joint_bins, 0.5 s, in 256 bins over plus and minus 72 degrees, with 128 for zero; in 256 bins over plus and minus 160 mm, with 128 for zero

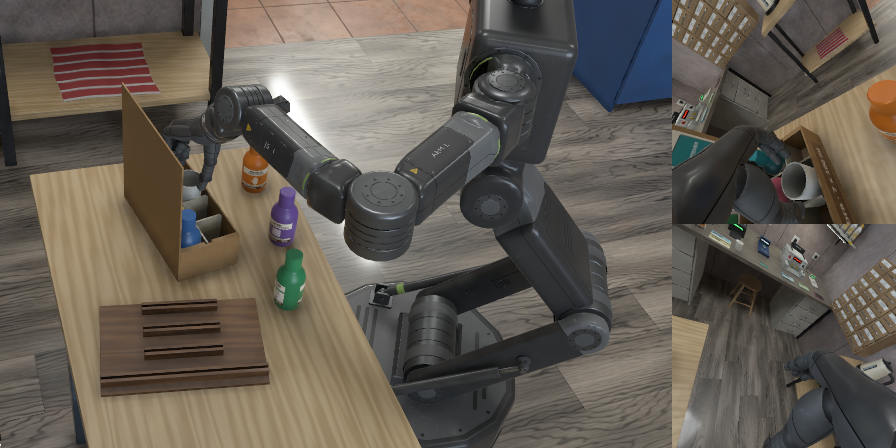R joints 118 19 -79 86 -102 96 -115, 517 -31 382, 0 0 -100, 100 0 0, 96, tips 15 -12 123, 21 106 124, 4 106 125, -13 107 122, -28 104 102. L joints 86 64 -87 108 73 -52 5, 514 263 105, 11 14 -98, -76 65 0, 55, tips 15 -11 125, 24 -81 125, 7 -82 125, -10 -40 61, -22 -40 54. Torso joints 274. Base. Camera 238 1414 1117, 1 -73 -68, -98 -14 14

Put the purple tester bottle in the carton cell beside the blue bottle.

128 128 128 128 128 128 128 255 128 128 128 128 128 128 128 128 128 128 128 128 128 128 128 136 148 133 143 167 118 91 149 128 128 128 128 128 128 128 128 128 129 128 130 128 127 130 127 128 128 128
